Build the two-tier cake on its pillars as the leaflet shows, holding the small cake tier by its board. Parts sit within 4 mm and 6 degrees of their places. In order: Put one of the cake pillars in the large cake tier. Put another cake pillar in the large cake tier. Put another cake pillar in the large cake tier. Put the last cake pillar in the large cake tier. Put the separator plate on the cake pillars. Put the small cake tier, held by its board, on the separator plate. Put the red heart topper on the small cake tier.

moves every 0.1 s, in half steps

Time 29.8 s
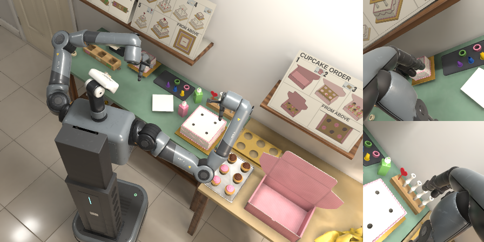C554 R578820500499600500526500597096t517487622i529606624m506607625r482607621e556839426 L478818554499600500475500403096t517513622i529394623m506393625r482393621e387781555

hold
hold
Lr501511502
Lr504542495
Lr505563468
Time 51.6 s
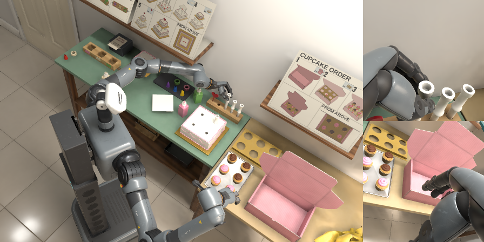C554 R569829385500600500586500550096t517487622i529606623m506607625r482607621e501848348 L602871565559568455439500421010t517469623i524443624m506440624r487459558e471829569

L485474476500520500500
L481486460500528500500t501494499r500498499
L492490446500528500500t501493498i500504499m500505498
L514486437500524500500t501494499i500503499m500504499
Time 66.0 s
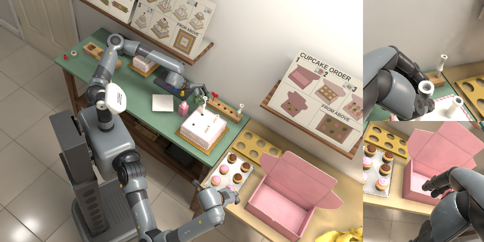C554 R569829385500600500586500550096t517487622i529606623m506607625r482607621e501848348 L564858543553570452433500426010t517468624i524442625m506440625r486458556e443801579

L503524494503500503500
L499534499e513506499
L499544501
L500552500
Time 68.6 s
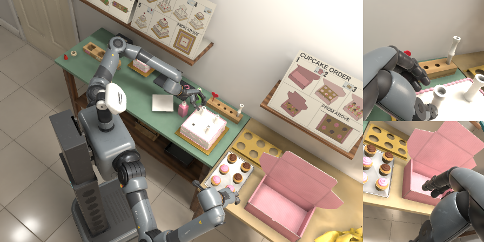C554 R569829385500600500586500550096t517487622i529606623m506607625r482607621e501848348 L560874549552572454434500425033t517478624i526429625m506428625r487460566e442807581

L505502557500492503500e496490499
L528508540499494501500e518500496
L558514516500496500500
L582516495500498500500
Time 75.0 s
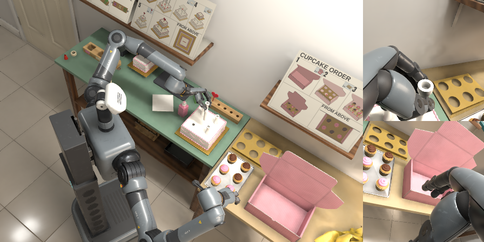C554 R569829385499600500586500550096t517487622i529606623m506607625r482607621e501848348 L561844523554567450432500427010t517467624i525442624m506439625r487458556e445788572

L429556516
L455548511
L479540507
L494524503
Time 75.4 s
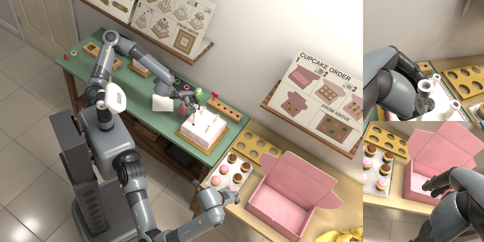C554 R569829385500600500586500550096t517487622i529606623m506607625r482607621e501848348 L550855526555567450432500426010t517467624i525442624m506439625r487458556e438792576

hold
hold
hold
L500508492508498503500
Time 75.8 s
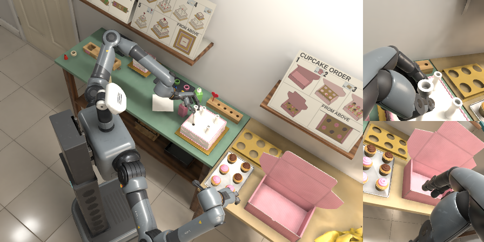C554 R569829385500600500586500550096t517487622i529606623m506607625r482607621e501848348 L550856526554568450432500426010t517467624i525442624m506439625r487458556e439792576

L502516484514498506500
L503518486510500504500
L502522493504500501500
L500532500
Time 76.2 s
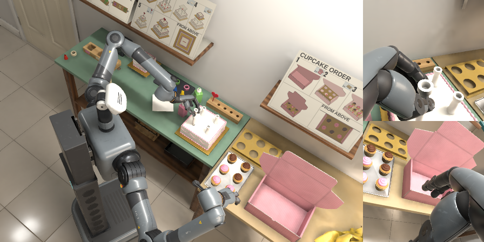C554 R569830385500600500586500550096t517487622i529606623m506607625r482607621e501848348 L550860524553573456433504426010t517467624i525442624m506439625r487458556e444792575

L499544501e520514500
L500554500
L500560497
L500552500
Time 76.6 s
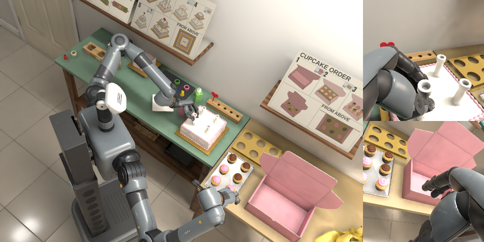C554 R569829385500600500586500550096t517487622i529606623m506607625r482607621e501848348 L550871524553573456433504426010t517467624i525442624m506439625r487458556e448797576

L500538500t501491498i500503499m500505498r500499500
L499520499t501497499i500501499m500502499
Lt500501500i500499500m500499500r500501500
Lt500501500i500499500m500499500r500501500
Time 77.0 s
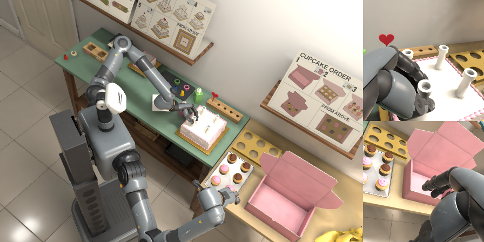C554 R569829385500600500586500550096t517487622i529606623m506607625r482607621e501848348 L550877524553572456433504426012t517468624i525441624m506438625r486458556e450801577

L499500501t500502500i500498500m500498500
Lt500503500i500498500m500498500
Lt500505500i501494500m500495500r500500502
Li501493500m500496500r500501505
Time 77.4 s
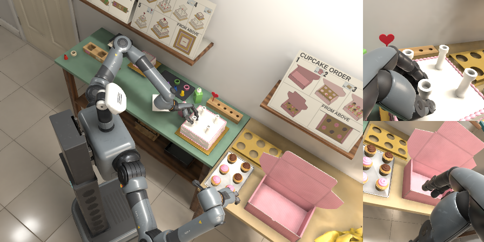C554 R569829385500600500586500550096t517487622i529606623m506607625r482607621e501848348 L550877524553572456433504426018t517471624i525437624m506435625r487458557e450801577

Lt500502500i500496500m500499500r500500506
Lr500501506
Lm500501499r500501505
hold
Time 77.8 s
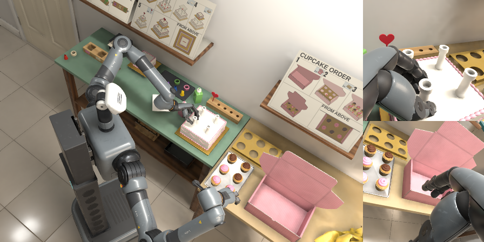C554 R569829385500600500586500550096t517487622i529606623m506607625r482607621e501848348 L550877524553573456433504426023t517473624i525433624m506434625r487460564e450801577

Lr500500502
hold
hold
L490492510t500505500i500495500m500495500
L479482521
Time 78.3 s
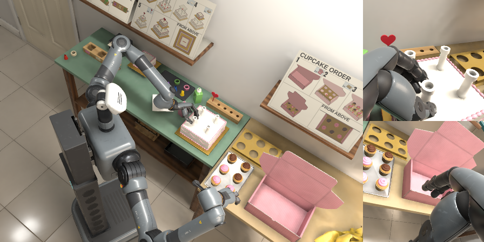C554 R569830385499600500586500550096t517487622i529606623m506607625r482607621e501848348 L549876525553573456433504426028t517475624i526431624m506431624r487460566e449800577

L470468526
L469456528
L471450525e441470499
L476448521e443470496
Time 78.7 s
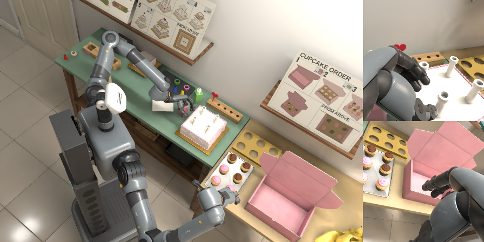C554 R569829385500600500586500550096t517487622i529606623m506607625r482607621e501848348 L542866531553572456433504426033t517478624i526428624m506429624r487460566e436795578

L483456517
L487470513
L494486506
hold
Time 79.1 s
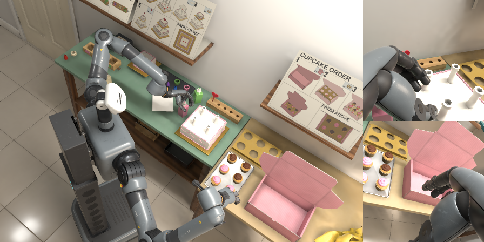C554 R569829385500600500586500550096t517487622i529606623m506607625r482607621e501848348 L540860533553572455433504426033t517478624i526428624m506429624r487460566e429792578

hold
L500500500
Li500499500
Lt500507501i501490500m500496500r500500501
Lt499526500i503473497m500482500r500499513
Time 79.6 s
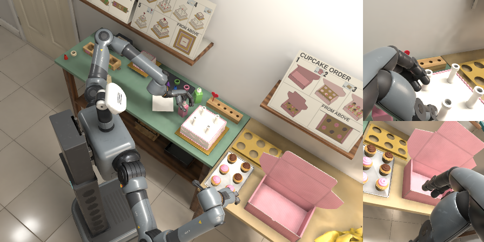C554 R569829385500600500586500550096t517487622i529606623m506607625r482607621e501848348 L540860533553572455433503426036t517479624i526426625m506428624r487460567e429792578

Lt500543493i504456489m500463495r499474542
Lt501545486i504459486m500450486r495438545
Lt501533484i503470485m500464487r493413519
Lm500482491
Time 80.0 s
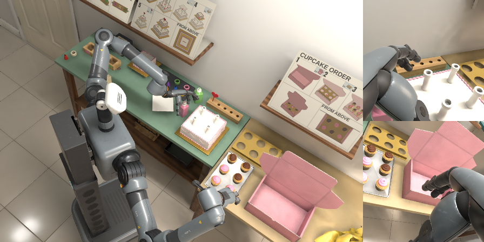C554 R569829385500600500586500550096t517487622i529606623m506607625r482607621e501848348 L540860533553572455433503426096t517529614i531377611m506378614r483401616e429792578

Lt500507494i501493495m500491493
Lt500503496r499492494
hold
Lr500499499
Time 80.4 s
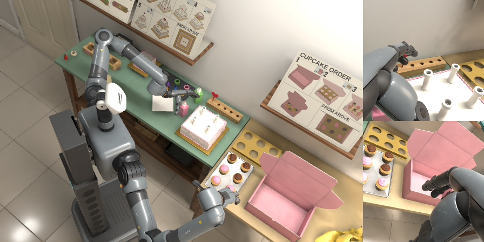C554 R569829385500600500586500550096t517487622i529606623m506607625r482607621e501848348 L540860533553572455433503426096t517536607i532370606m506369607r480370604e429792578

L497502503503498500500t500498502i500503503m500502503r500502502
L486510511507490507500i500502501m500501501r500503503
L474516519511482514500t500496503i500503502m500502501
L466520525514476520500t500500499i500501500
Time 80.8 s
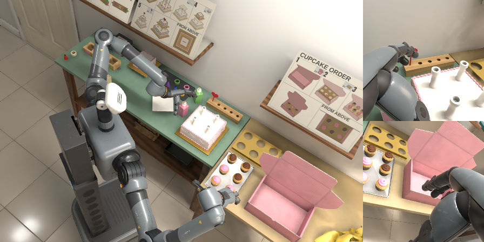C554 R569829385500600500586500550096t517487622i529606623m506607625r482607621e501848348 L537863536552577463438504421096t517534609i532373608m506371609r480372607e429792577

L464524526515474521500t500499501i500502502m500501501
L466524528514472523500t500499500i500501501m500501502
L466524528512472524500t500498502i500499500m500499500
L464524529511472526500t500500499i500500501m500501501e526486489
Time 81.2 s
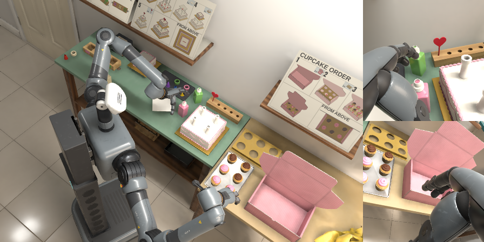C554 R569829385500600500586500550096t517487622i529606623m506607625r482607621e501848348 L529868542544588481455503411096t517533609i531374609m506371610r480373607e432790576

L464526529510472527500t500501500
L467524529508474526500
L467526529507472527500
L467526529505472526500
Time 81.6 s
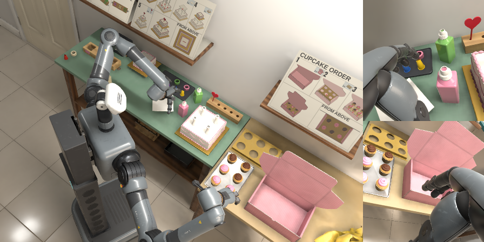C554 R569829385500600500586500550096t517487622i529606623m506607625r482607621e501848348 L521874549528596494474501403096t517534609i531374610m506372610r480373607e438788575

L467526529504472527500i500500499
L468524531504474527500
L468524531503474525500
L470524529500476523500
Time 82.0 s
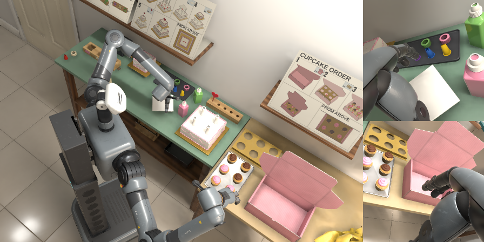C554 R569829385500600500586500550096t517487622i529606623m506607625r482607621e501848348 L513879556509600500495501400096t517534609i531374609m506372610r480373607e443790574

L476518524498480518500
L486510514498488513500
hold
hold
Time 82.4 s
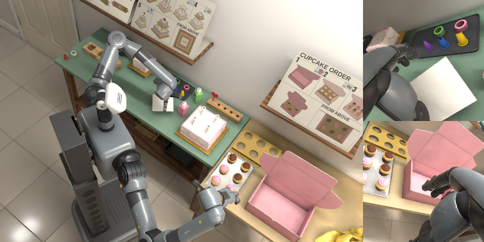C554 R569829385500600500586500550096t517487622i529606623m506607625r482607621e501848348 L509882559500600500505500400096t517534609i531374609m506372610r480373607e444791574

hold
L500516514
L498534530e501508504
L498548541
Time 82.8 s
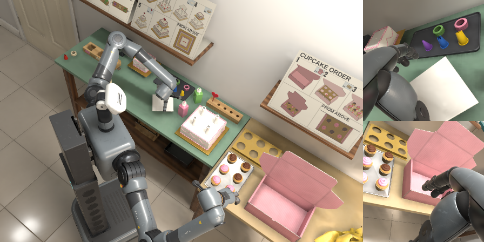C554 R569829385500600500586500550096t517487622i529606623m506607625r482607621e501848348 L509886562499600500504500400096t517534609i531374609m506372610r480373607e445792575

L499554542
L498552530
L498546516
L500542506
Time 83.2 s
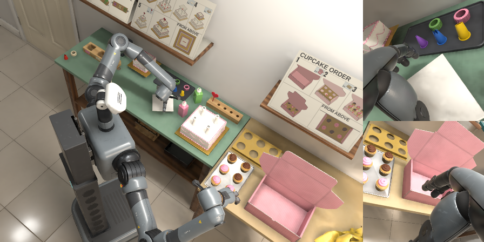C554 R569829385500600500586500550096t517487622i529606623m506607625r482607621e500848348 L508897569499600500504500400096t517534609i531374609m506372610r480373607e446797577

L501536501
L500520500
hold
hold
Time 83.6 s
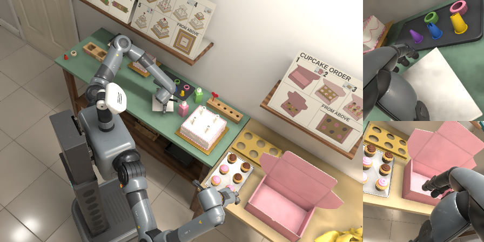C554 R569829385500600500586500550096t517487622i529606623m506607625r482607621e500848348 L509902569499600500504500400096t517534609i531374609m506372610r480373607e449799577

Lt500499500i500502502m500503502r500502502
L500500500t500496504i499507506m500508506r501508507
Lt500488508i499511509m500512509r501512509
Lt500487508i499512508m500511508r501512508
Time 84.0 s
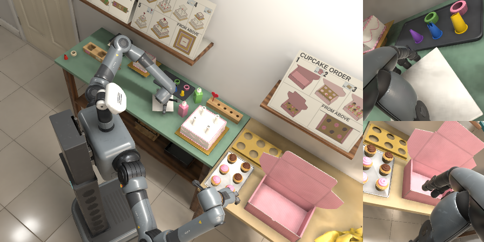C554 R569829385500600500586500550096t517487622i529606623m506607625r482607621e500848348 L509902569500600500504500400096t517529613i531380615m506380616r481380613e449799577

L500500500t500497503i500500499m500498499r500504502
Lt500498502i500500498m500496496
Lt500497502m500497497
Lt500494503i500503502m500501500
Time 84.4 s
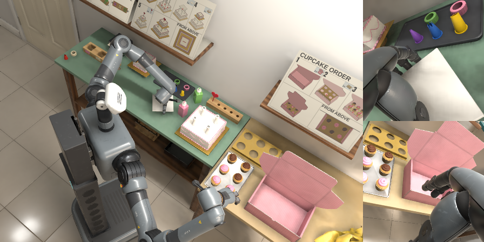C554 R569829385500600500586500550096t517487622i529606623m506607625r482607621e500848348 L509902569500600500504500400096t517525616i530382615m506379616r481383615e449799577

Lt499494503m500502501
Lt499494503i500504502m500502501
hold
Lt500494502
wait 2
Li500503502m500501501
L500498500t501494503i500504502m500502501r500502501
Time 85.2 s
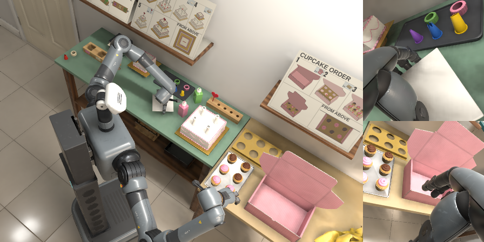C554 R569829385500600500586500550096t517487622i529606623m506607625r482607621e500848348 L509902569500600500504500400096t517523617i530382616m506382617r481383615e449799577

L500492500
L500488500t500493503i500505502
L500484500i500504502
L500488500
